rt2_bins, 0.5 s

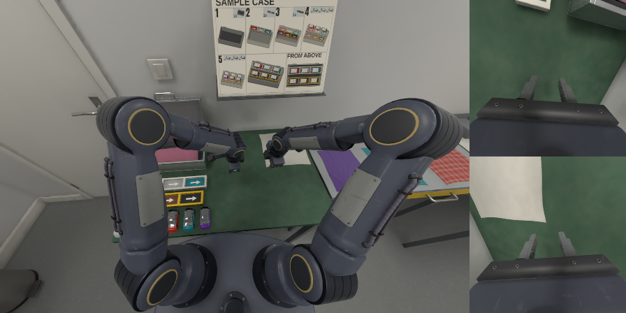R 492 -169 91, 25 4 -97, -96 -14 -25, 44. L 468 11 90, 26 4 -97, 96 13 26, 44. Base. Head 0 52. Camera 48 0 706, 61 0 -79, 0 -100 0

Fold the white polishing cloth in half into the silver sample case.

0 128 127 128 128 128 128 153 128 127 128 129 128 128 153 134 21 114 128 128
